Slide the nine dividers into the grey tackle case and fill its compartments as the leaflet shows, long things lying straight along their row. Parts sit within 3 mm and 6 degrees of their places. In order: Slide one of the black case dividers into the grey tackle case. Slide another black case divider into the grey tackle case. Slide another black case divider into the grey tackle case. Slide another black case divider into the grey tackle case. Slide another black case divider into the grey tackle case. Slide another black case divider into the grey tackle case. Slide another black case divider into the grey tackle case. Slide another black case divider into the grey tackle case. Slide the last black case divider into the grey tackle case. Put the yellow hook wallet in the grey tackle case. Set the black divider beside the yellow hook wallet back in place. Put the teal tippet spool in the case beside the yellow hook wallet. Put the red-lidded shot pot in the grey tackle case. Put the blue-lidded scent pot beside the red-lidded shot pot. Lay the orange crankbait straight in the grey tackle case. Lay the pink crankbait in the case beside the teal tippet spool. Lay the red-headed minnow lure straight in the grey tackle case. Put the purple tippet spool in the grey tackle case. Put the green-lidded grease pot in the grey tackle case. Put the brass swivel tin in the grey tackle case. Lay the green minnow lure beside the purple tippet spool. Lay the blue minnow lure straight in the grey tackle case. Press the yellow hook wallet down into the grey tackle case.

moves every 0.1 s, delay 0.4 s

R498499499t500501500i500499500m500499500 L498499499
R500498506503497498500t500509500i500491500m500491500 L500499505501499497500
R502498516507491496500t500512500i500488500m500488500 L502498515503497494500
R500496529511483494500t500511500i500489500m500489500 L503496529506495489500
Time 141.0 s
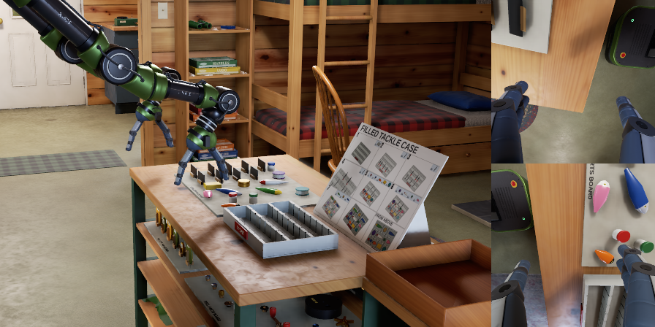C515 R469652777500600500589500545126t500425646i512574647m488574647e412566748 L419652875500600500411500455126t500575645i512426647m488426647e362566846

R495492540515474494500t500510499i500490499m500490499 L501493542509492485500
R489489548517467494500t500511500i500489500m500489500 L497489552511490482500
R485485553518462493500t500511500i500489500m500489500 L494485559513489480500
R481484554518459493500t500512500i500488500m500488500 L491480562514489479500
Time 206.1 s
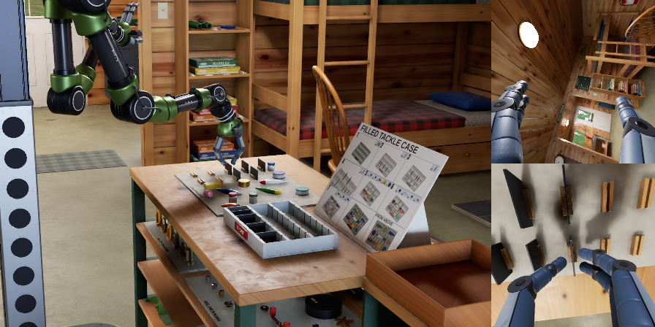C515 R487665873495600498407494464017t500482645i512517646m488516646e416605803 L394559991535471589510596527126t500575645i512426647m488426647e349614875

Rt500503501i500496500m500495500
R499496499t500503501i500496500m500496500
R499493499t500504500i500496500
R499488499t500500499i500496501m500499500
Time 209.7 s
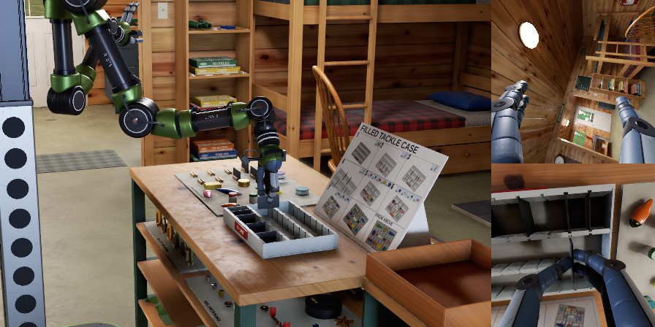C515 R517657748498600505463495593000t500491644i512506646m488505646e426606769 L394558991535471589510596527126t500575645i512426647m488426647e349614875

hold
R499499501
hold
hold
hold
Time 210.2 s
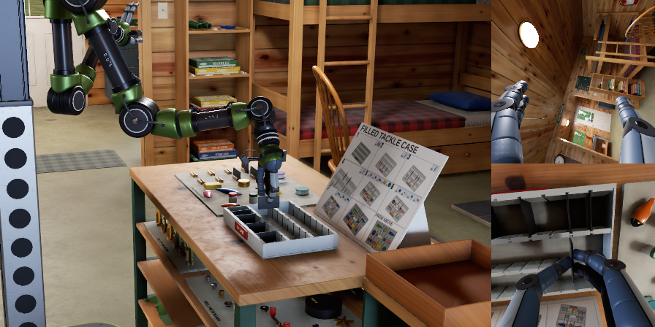C515 R517657747498600504464495593000t500491644i512506645m488505646e426606769 L394558991535471589510596527126t500575645i512426647m488426647e349614875

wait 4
R499500500503498500500
R499502500506496501500
R498504499507495502500t500516492
R498505499
R498506499503498501500
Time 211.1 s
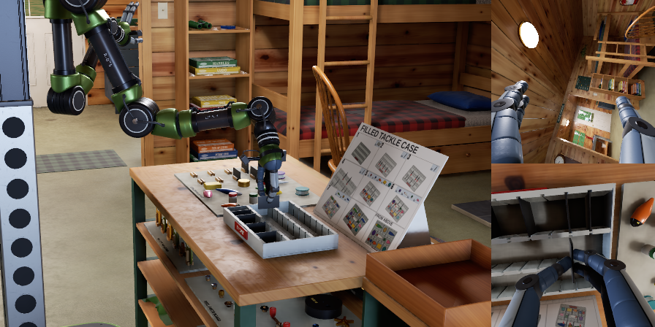C515 R517657747498600504464495593000t500491644i512506645m488505646e426606770 L394558991535471589510596527126t500575645i512426647m488426647e349614875

R499506500
R499506500
R499505500
R499504500
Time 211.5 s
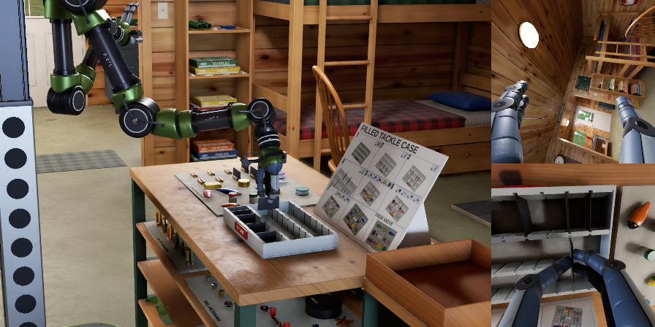C515 R517658747497599510461490591000t500491644i512506645m488505646e426606768 L394558991535471589510596527126t500575645i512426647m488426647e349614875

R499503500
R499504500
R499505500
R499506500
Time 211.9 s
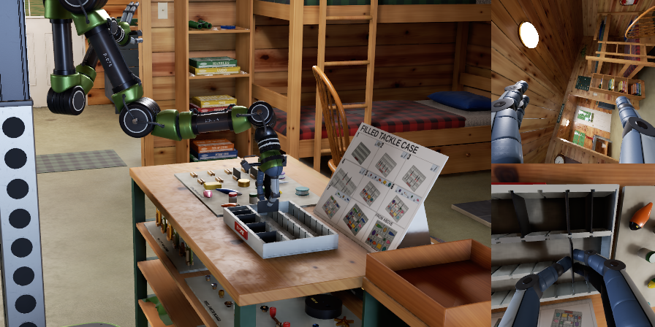C515 R517660747496599511460488591000t500491644i512506645m488505646e426606768 L394558991535471589510596527126t500575645i512426647m488426647e349614875

R499506500
R499506500
R499506500
R499506500
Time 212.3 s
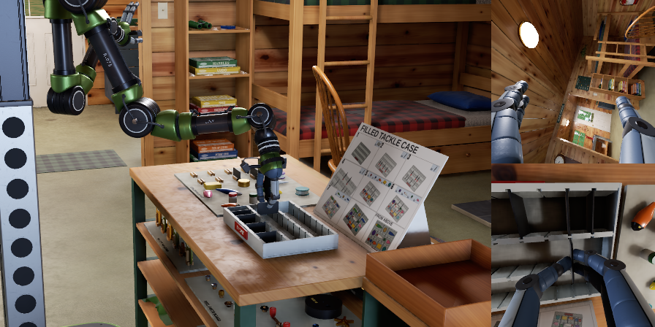C515 R517661747496599512460488591000t500491644i512506645m488505646e426606768 L394558991535471589510596527126t500575645i512426647m488426647e349614875

R499506500
R500506500
R500506500
R500506499
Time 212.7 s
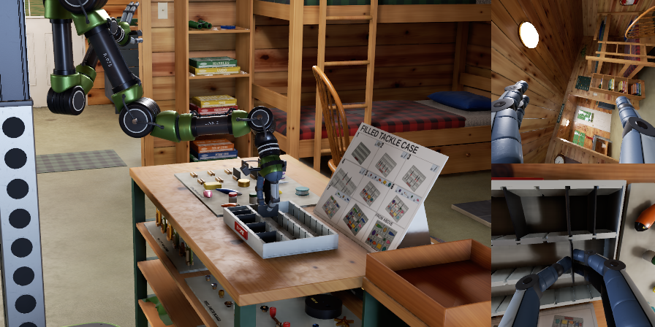C515 R517664747496599511460488591000t500491644i512506645m488505646e426606768 L394558991535471589510596527126t500575645i512426647m488426647e349614875

R499506500
R499506500
R500507500
R500506500
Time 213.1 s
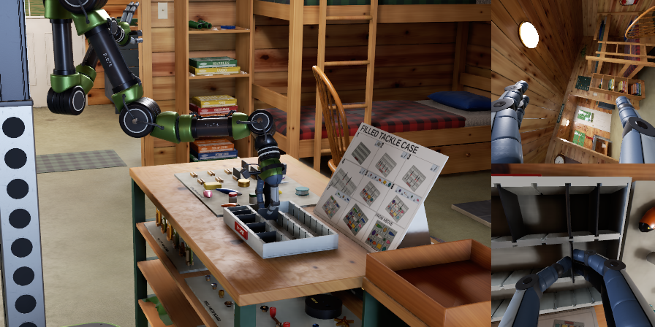C515 R517666747496599511460488591000t500491644i512506645m488505646e426606768 L394558991535471589510596527126t500575645i512426647m488426647e349614875

hold
hold
hold
hold
